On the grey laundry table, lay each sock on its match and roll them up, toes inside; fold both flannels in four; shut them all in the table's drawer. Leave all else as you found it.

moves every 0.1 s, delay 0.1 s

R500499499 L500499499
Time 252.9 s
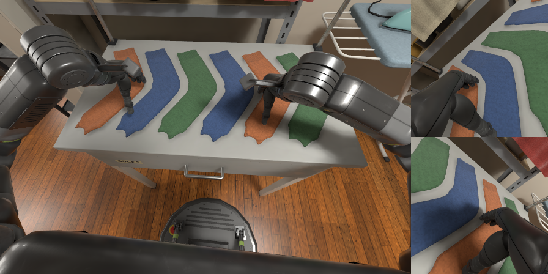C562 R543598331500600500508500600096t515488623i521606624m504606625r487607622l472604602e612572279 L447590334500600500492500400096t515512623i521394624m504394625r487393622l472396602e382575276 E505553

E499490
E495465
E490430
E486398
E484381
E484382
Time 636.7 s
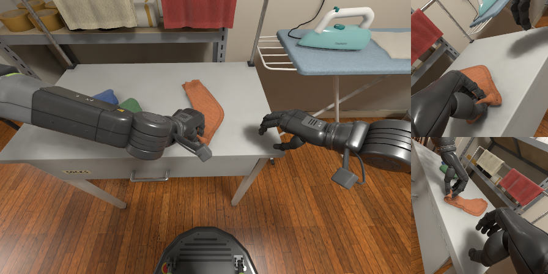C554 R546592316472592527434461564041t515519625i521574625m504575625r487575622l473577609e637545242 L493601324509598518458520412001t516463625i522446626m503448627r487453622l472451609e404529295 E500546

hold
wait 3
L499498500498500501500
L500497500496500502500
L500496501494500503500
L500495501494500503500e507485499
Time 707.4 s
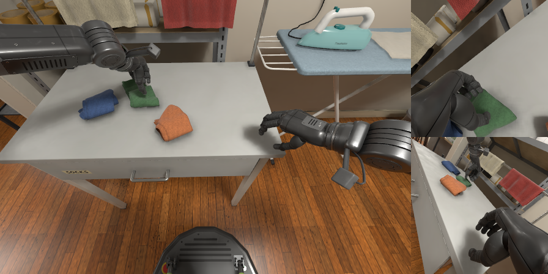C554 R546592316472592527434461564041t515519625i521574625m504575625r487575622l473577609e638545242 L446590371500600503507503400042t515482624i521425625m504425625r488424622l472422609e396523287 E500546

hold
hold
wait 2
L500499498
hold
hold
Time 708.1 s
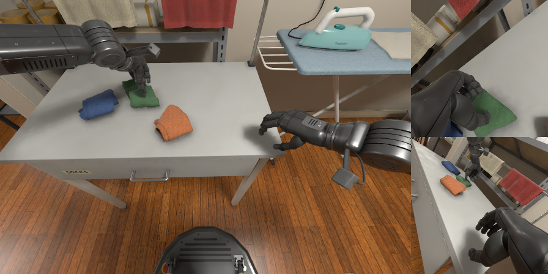C554 R546592316472592527434461564041t515519625i521574625m504575625r487575622l473577609e638545242 L446590371500600504507504400042t515482624i521425625m504425625r488424622l472422609e396523287 E500546

hold
L496499502499498500500
L494499504497496500500
L491499506496494499500e506498504
L491499507496493499500e507499505
L489500507496492499500e507499505
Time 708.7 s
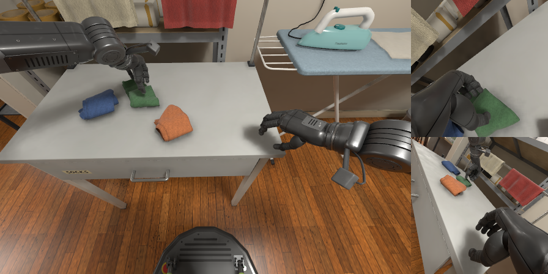C554 R546592316472592527434461564041t515519625i521574625m504575625r487575622l473577609e638545242 L444590372500600501511500401042t515482624i521425625m504425625r488424622l472422609e397523288 E500546

L490501507496492499500
L490501507495491499500
L491501506495491499500
L493502505495491499500
L495502504495491499500
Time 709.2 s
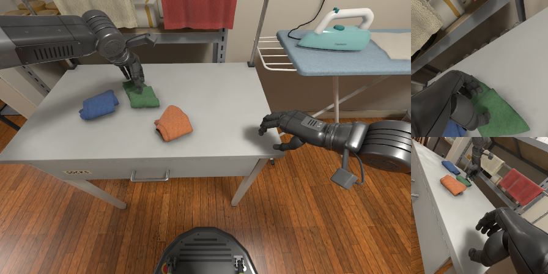C554 R546592316472592527434461564041t515519625i521574625m504575625r487575622l473577609e638545242 L440591376503600493525492403042t515482624i521425625m504425625r488424622l472422609e400523291 E500546

L496503502495491499500
L498504501496493499500
L498509500498495500500
L499514500
L499517499
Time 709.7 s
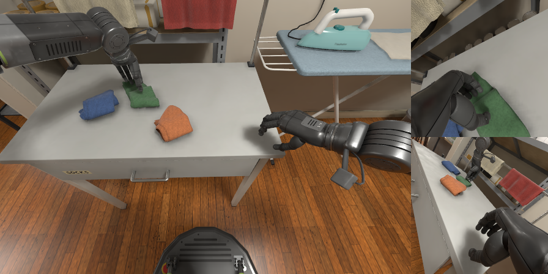C554 R546592316472592527434461564041t515519625i521574625m504575625r487575622l473577609e638545242 L438593377506599486537485408042t515482624i521425625m504425625r488424622l472422609e404525294 E500546

L500516499
L500510499
hold
hold
hold
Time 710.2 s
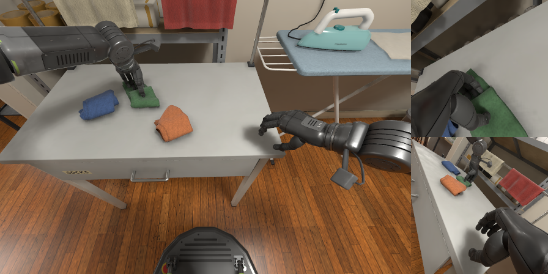C554 R546592316472592527434461564041t515519625i521574625m504575625r487575622l473577609e638545242 L438600377505599487537486408042t515482624i521425625m504425625r488424622l472422609e404528295 E500546

Lr500501500l500501500
L499499498t500496500i500505500m500505500r500505500l500506500
L500499497r500505500
L500498497t500496500i500505500m500505500r500505500l500506500
L500498497t500496500i500505500m500505500r500505500l500505500
L500498497m500505500r500506500l500505500
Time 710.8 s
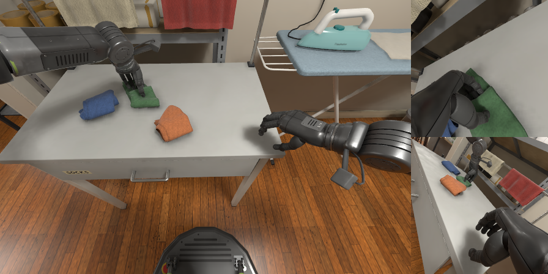C554 R546592316472592527434461564041t515519625i521574625m504575625r487575622l473577609e638545242 L438599376505599487537486408033t515478624i521430625m504430625r488430622l472429609e404528294 E500546

Lt500496500i500505500m500505500r500506500l500505500
L500499497t500496500i500505500m500505500r500506500l500505500e501497500
L500499497t500496500i500505500m500505500r500506500l500505500e501497500
L501499497t500495500i500505500m500505500r500506500l500505500e501496499
L501498498t500495500i500505500m500505500r500506500l500505500e500500500
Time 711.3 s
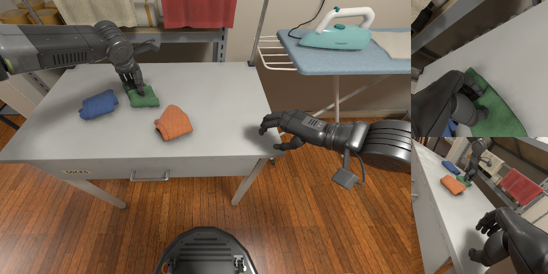C554 R546591316472592527434461564041t515519625i521574625m504575625r487575622l473577609e638545242 L439599375505599487537486408020t515473624i521438625m504438625r488440622l472437609e403526294 E500546

L501498497t500495500i500505500m500505500r500506500l501505500e500498499
Lt500495500i500505500m500505500r500506500l501505500e499500499
L500499497t500494500i500506500m500505500r500506499l500505500
L500499497t500494500i500506500m500506500r500506499l500505500
Lt500493499i500507499m500506499r500505500l500505500
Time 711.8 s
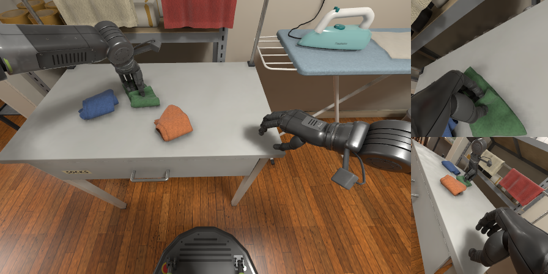C554 R546592316472592527434461564041t515519625i521574625m504575625r487575622l473577609e638545242 L439599374505599487537486408008t515468625i521444626m504445626r488449622l472445609e403526294 E500546

L500498497t500495499i500508498m500507499l500505500
L500499497t500493499i500505499m500502499
L500499497t501480494i499510496m501505497
Lt503466487i498517493m501509495
Lt505459480i497522490m501513494
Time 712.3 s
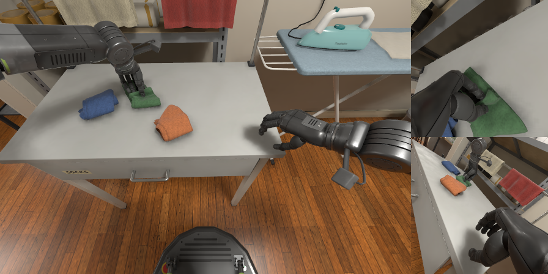C554 R546592316472592527434461564041t515519625i521574625m504575625r487575622l473577609e638545242 L439599373505599487537486408004t515467626i522447626m504447626r487453622l472451609e403525293 E500546

Li495521490
Lt504460480m501514493
Li496522489
hold
hold
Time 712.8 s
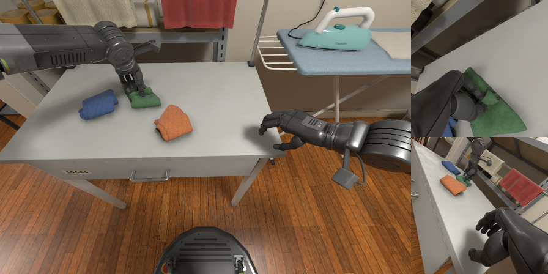C554 R546592316472592527434461564041t515519625i521574625m504575625r487575622l473577609e638545242 L439599373505599487537486408003t515465625i522448626m507447627r487452622l472451609e403525293 E500546

hold
Li496522490
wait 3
L500495498502502500500
L501491498504503501500
L501487497505504501500
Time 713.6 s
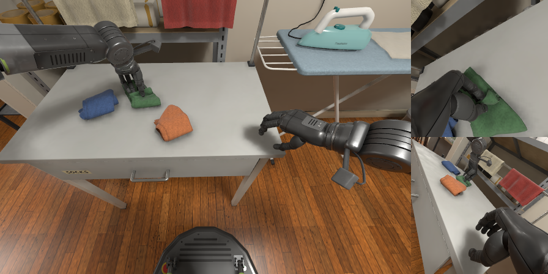C554 R546592316472592527434461564041t515519625i521574625m504575625r487575622l473577609e638545242 L439598373505599487537486408003t515465625i523448626m507447627r487452622l472451609e403525293 E500546

L501486496506505502500
L500485495507506502500
L501485494507506502500
L501487492507506502500e486501490
L502488491508507502500e486504491
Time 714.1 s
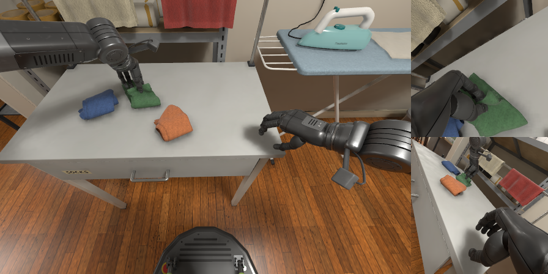C554 R546592316472592527434461564041t515519625i521574625m504575625r487575622l473577609e638545242 L440592372501600497529497404003t516465625i523448626m507447627r487453622l472451609e399522289 E500546

L501489490508508502500
L502489488508509501500
L503490485507510501500
L503492482507510500500
L502492480507511501500
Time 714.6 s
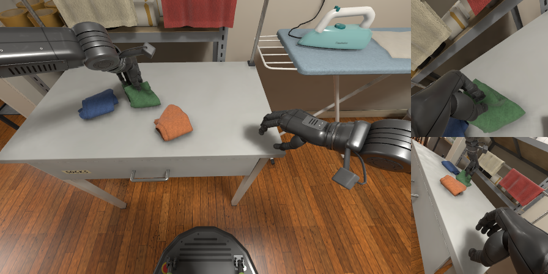C554 R546591316472592527434461564041t515519625i521574625m504575625r487575622l473577609e638545242 L441587367499600510516510402003t516465625i523448626m507447627r488453622l472451609e391522283 E500546

L501494479508511500500
L500497480508511500500
L499500480507511500500
L498502480507511500500e481509479
L497505479507511499500e482510478
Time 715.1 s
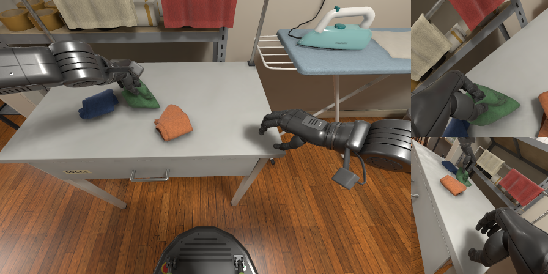C554 R546591316472592527434461564041t515519625i521574625m504575625r487575622l473577609e638545242 L442585359501598522498522402003t517465625i523447626m507447627r488453622l472451609e382525274 E500546

L497507480507510499500e481515478
L496509480506510499500e481518477
L496509481506510499500e483517477
L496510481506510499500
L496511482505508499500
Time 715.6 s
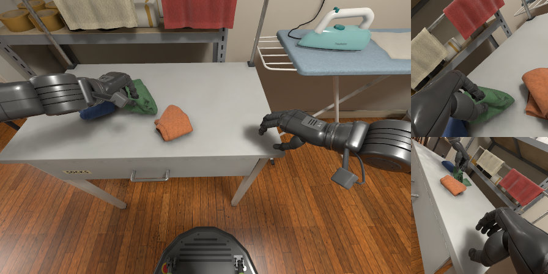C554 R546592316472592527434461564041t515519625i521574625m504575625r487575622l473577609e638545242 L441589350506594532482533407003t517465625i523447626m507447627r488453622l472451609e373533263 E500546

L495513484504507499500
L495514485504506498500
L495516486503506498500
L495515488503505499500
L496513490502504499500
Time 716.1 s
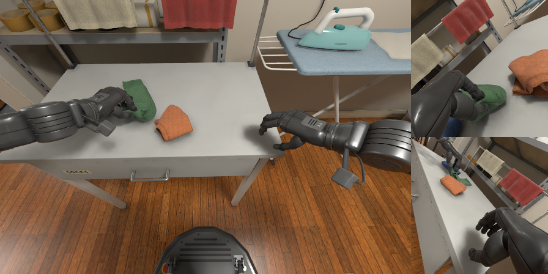C554 R546592316472592527434461564041t515519625i521574625m504575625r487575622l473577609e638545242 L439595343513592538472540413003t517465625i523447626m507447627r488453622l472451609e368540254 E500546

L498508493
L499503497501501500500
hold
hold
hold
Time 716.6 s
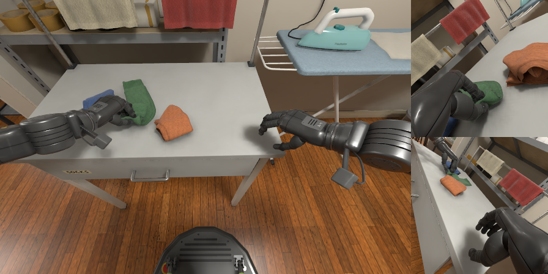C554 R546592316472592527434461564041t515519625i521574625m504575625r487575622l473577609e638545242 L438599341514591540469542415003t517465625i523447626m507447627r488453622l472451609e367543250 E500546

hold
hold
hold
L500499500
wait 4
L500500499499500500500
L500500498497500501500t501472488i497514494m497508495r499494501l499494501
L499499497495500502500t499495496i499494500m497492498r499485501l498485502
L499497497495500502500t498514499i499482499m498483499r499476500l500474500e501497501
L499495497494500502500t498519500i500480499m499480500r500482500l501480499
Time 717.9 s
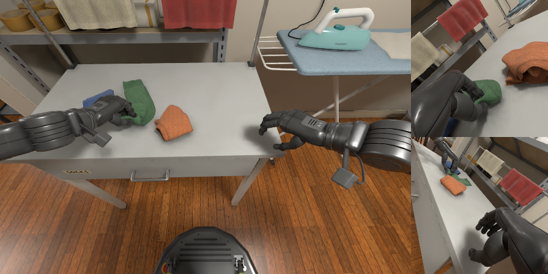C554 R546592316472592527434461564041t515519625i521574625m504575625r487575622l473577609e638545242 L438599340513593535468538413007t516464624i521442627m505442626r487442623l470440611e367542251 E500546

L499493498493500502500t499520501i499482498m499485499r501491499l502490499
L500492500493500503500t500508500i500493499m500493499r501493499l501495499e503494506
L502492503493500503500i500499500
L502492505492500503500t500499500
L502491506492500503500i500501500
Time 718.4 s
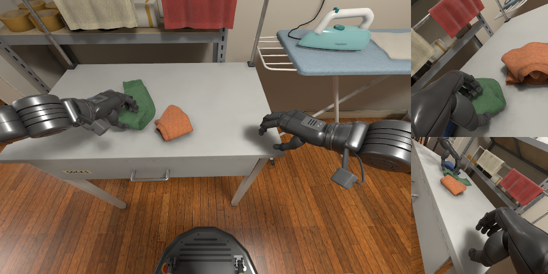C554 R546592316472592527434461564041t515519625i521574625m504575625r487575622l473577609e638545243 L438597340509596525467527409044t515483624i521424625m504424625r487425622l472423609e368540253 E500546

L503491505492500503500m500501500
L503491505493500503500
L502490506493500503500
L502490506493500503500
L502491506494500503500
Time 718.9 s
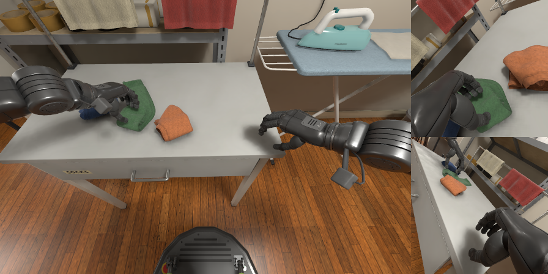C554 R546592316472592527434461564041t515519625i521574625m504575625r487575622l473577609e638545242 L439593342505599512466513407042t515482624i521425625m504425625r487424622l472423609e371533259 E500546

L503491507495500502500
L504492508495500502500
L503494508496500501500
L502496505497500501500
hold
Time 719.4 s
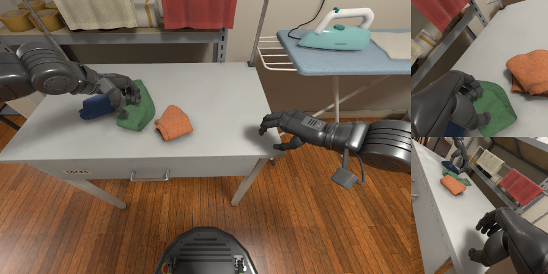C554 R546592316472592527434461564041t515519625i521574625m504575625r487575622l473577609e638545242 L440590346502600504466504406042t515482624i521425625m504425625r487424622l472423609e376529265 E500546

hold
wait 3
L500500499500499500500m500499500l500499500
L499502499498498501500
L499504499497497501500
L499505500496497501500
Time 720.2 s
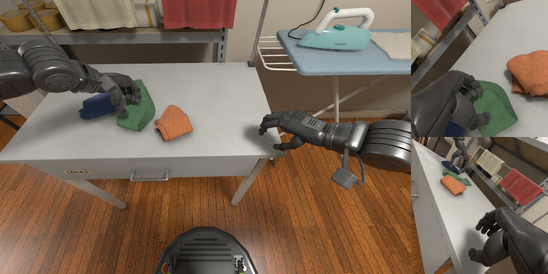C554 R546592316472592527434461564041t515519625i521574625m504575625r487575622l473577609e638545242 L440590346501600502467502406043t515482624i521425625m504424625r487424622l472422609e376528267 E500546

L500507500496497501500
L499508500496497502500
L499510500497497501500
L500510500
L500511499e502501503
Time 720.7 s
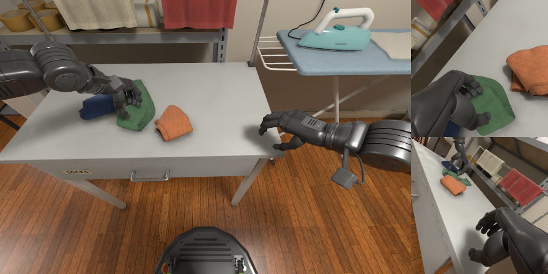C554 R546592316472592527434461564041t515519625i521574625m504575625r487575622l473577609e638545242 L440594346499600496472495404043t515482624i521425625m504424625r487424622l472422609e378528270 E500546

L500511499
L500510499
L500509499
hold
hold
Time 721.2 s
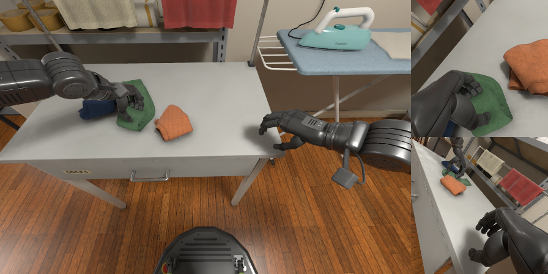C554 R546592316472592527434461564041t515519625i521574625m504575625r487575622l473577609e638545242 L440599346499600495472495404043t515482624i521425625m504424625r487424622l472422609e379529271 E500546

L500499499
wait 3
Lt500495500i500505500m500505500r500505500l500506500
hold
Lt500495500i500505500m500505500r500505500l500505500
Lt500496500i500505500m500505500r500505500l500505500
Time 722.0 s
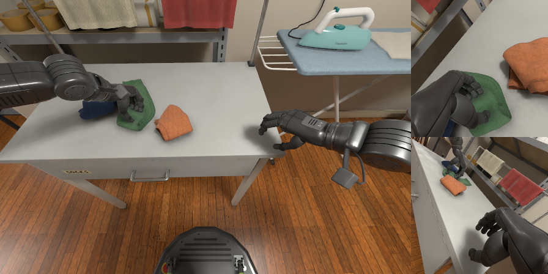C554 R546592316472592527434461564041t515519625i521574625m504575625r487575622l473577609e638545242 L440600346499600495472495404034t515478624i521429625m504428625r487428622l472427609e379529271 E500546

Lt500496500i500505500r500505500l500505500
Lt500496500i500505500m500505500r500505500l501505500
Lt500495500i500505500m500505500r500505500l501505500
Lt500495500i500505500m500505500r500505500l500505500
Lt500495500i500505500m500505500r500505500l500505500
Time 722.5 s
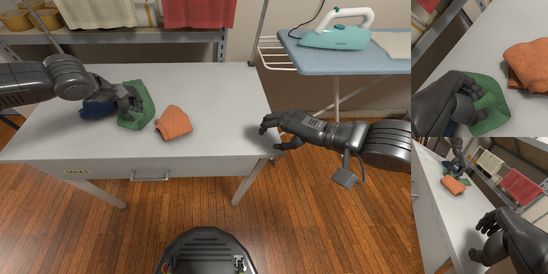C554 R546592316472592527434461564041t515519625i521574625m504575625r487575622l473577609e638545242 L440600346499600495472495404021t515472625i521436625m504436625r487436622l473435609e379529271 E500546

Lt500495500i500505500m500505500r500505500l500505500
Lt500495500i500505500m500505500r500505500l500505500
Lt500494500i500506500m500505500r500505500l500505500
Lt500494500i500506500m500505500r500505500l500505500
Lt500494500i500506500m500505500r500505500l500505500
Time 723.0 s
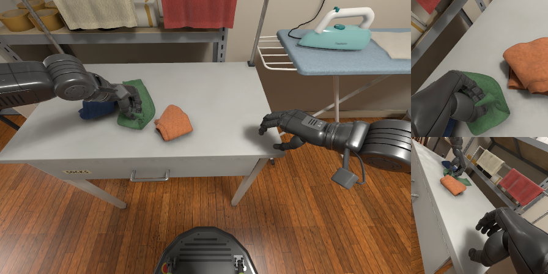C554 R546592316472592527434461564041t515519625i521574625m504575625r487575622l473577609e638545242 L440600346499600495472495404007t515466625i521444626m504443625r487444622l472443609e379529271 E500546

Lt500493499i500507499m500505500r500506500l500505500
Lt500492499i500508498m500506499r500506500l500505500
Lt500494499m500507499r500505500l501504500
Lt500493498i500504499m500503499
Lt501480494i499510497m500505497
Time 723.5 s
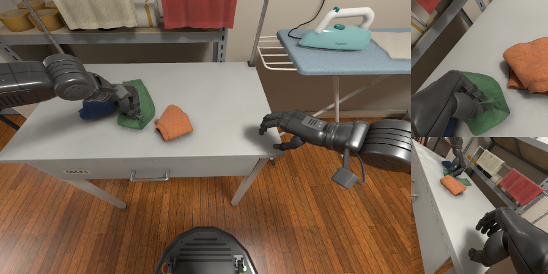C554 R546592316472592527434461564041t515519625i521574625m504575625r487575622l473577609e638545242 L440600346499600495472495404002t515466626i522449626m504448627r487452622l472450609e379529271 E500546

Lt503467487i498516493m501509495
Lt505458479i497522489m501512493
Li498523489
hold
L499500498
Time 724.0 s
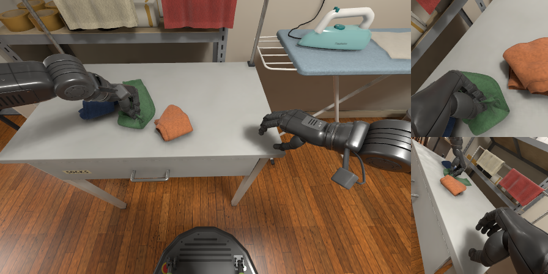C554 R546592316472592527434461564041t515519625i521574625m504575625r487575622l473577609e638545242 L440600346499600495472495404000t515463626i521448626m503448626r487453622l473451609e379529271 E500546

hold
hold
L500499499
hold
hold
L500499498
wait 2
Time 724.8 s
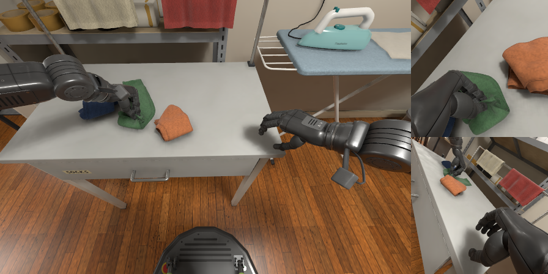C554 R546592316472592527434461564041t515519625i521574625m504575625r487575622l473577609e638545242 L440600345499600495472495404000t515463626i522448626m503447626r487453622l473451609e379529271 E500546

L499499499
hold
hold
hold
L499499498
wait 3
L500495499501500500500
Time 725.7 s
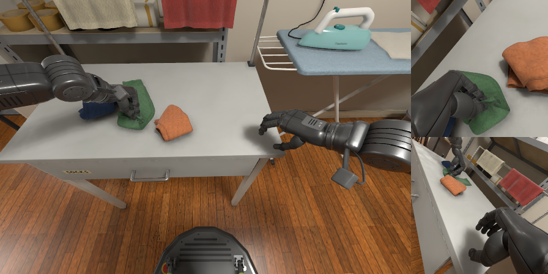C554 R546592316472592527434461564041t515519625i521574625m504575625r487575622l473577609e638545242 L439600345499600495472495404000t515463626i522448626m503448626r487453622l473451609e378529270 E500546

L500489498
L499484497502501500500
L499483495502501499500
L499485493503501499500
L498488492503501499500
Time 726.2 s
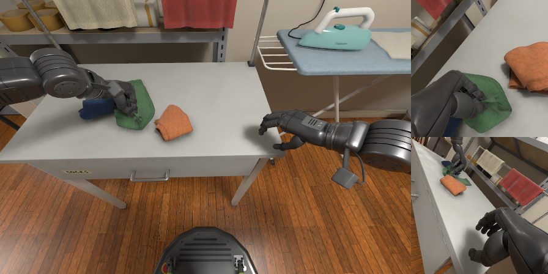C554 R546592316472592527434461564041t515519625i521574625m504575625r487575622l473577609e638545242 L439594344500600498471498404000t515463626i522448626m503448626r487453622l473451609e377528268 E500546

L496491489503501499500
L495493486503502499500
L494495482503502499500
L493496478504502499500
L493498477504502499500
